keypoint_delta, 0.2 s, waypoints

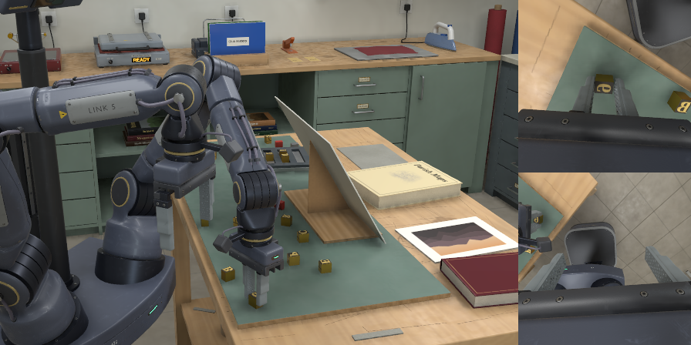R -114 460 962, 0 100 0, -43 0 -90, 110. L -6 692 1135, 0 100 0, -65 0 76, 26. Base. Camera 1587, 0 36 93, 100 0 0

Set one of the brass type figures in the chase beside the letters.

R500500500500500500500500500 L500500500517500480483500520 B500500500
